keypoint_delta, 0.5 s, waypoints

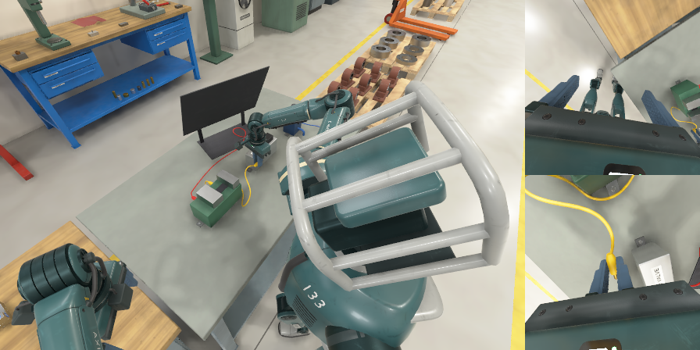R -25 785 777, 0 100 -1, -68 1 73, 14. L -270 540 126, 0 100 0, -12 0 99, 110. Base. Camera 1777, 0 74 67, 100 1 0

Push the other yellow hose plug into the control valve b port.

R418500562478501506520500497 L500500500 B500500500
